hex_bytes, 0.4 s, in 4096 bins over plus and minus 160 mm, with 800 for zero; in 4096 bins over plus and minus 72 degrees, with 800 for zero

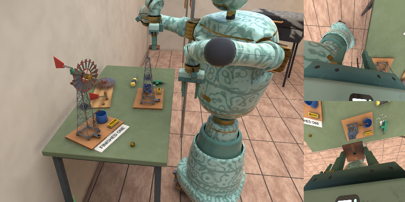R 15 379 1199, 1 100 0, 8 0 100, 55. L 179 538 962, 0 100 -2, -96 0 28, 50. Base. Camera 729, 0 51 86, 100 0 0

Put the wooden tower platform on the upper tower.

8047F085F8008008009728008008008008008008C7800800800
